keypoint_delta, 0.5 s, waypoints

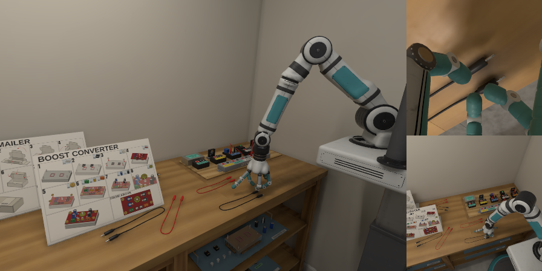R 279 535 968, -1 100 1, 54 1 -84, 22, tips 0 -19 133, 108 -35 134, 11 15 133, -11 15 133, -112 -36 130. Base. Camera 570, 1 28 96, 100 -4 0

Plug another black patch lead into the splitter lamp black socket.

R503537504498499504503499496t500500500i503499497m500500500r500500500l499499499 B500500500
